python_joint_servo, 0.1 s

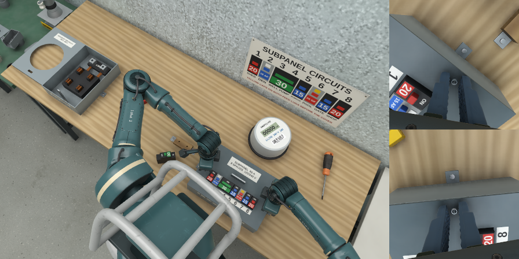R joints 96 31 -106 112 -89 76 147, 393 -90 910, 0 -1 -100, -92 -39 1, 14. L joints 92 51 -103 132 84 -81 -146, 321 169 910, -1 0 -100, 74 68 -1, 14. Torso joints 391. Base. Camera 52 -62 1977, 28 31 -91, 76 -65 1
right.servo_j([1.682, 0.539, -1.856, 1.951, -1.562, 1.332, 2.571])
right.gripper.move(0.014)
left.servo_j([1.611, 0.894, -1.804, 2.310, 1.461, -1.408, -2.548])
left.gripper.move(0.014)
torso.move(0.391)
base.move(0.000, 0.000, 0.000)

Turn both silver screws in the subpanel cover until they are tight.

right.servo_j([1.674, 0.539, -1.850, 1.953, -1.572, 1.336, 2.057])
left.servo_j([1.585, 0.898, -1.779, 2.311, 1.450, -1.422, -2.027])
